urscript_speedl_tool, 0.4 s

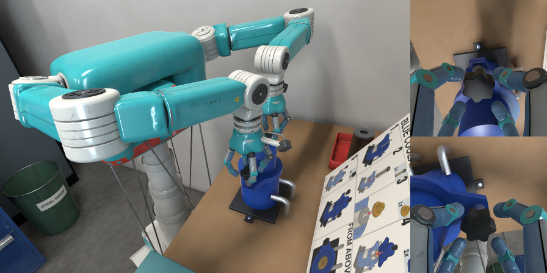R 59 409 458, -1 100 0, -100 -1 -9, 47, tips 0 -30 124, 30 0 123, 0 30 123, -30 0 123. L 145 403 611, 0 100 0, 99 0 13, 47, tips 0 30 123, 30 0 123, 0 -30 123, -30 0 123. Base. Camera 596, -6 54 84, 99 12 0

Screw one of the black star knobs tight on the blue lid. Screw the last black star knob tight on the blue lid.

speedl(in_tool([0.001, -0.001, 0.005, 0.02, -0.01, -0.09]), a=5) # right
rq_move(159) # right
set_thumb([0.000, 0.000, 0.000]) # right
set_index([0.000, 0.000, 0.000]) # right
set_middle([0.000, 0.000, 0.000]) # right
set_ring([0.000, 0.000, 0.000]) # right
speedl(in_tool([-0.001, 0.000, 0.022, 0.00, 0.00, -0.62]), a=5) # left
rq_move(160) # left
set_thumb([0.000, 0.000, 0.000]) # left
set_index([0.000, 0.000, 0.000]) # left
set_middle([0.000, 0.000, 0.000]) # left
set_ring([0.000, 0.000, 0.000]) # left
set_base([0.000, 0.000, 0.000])
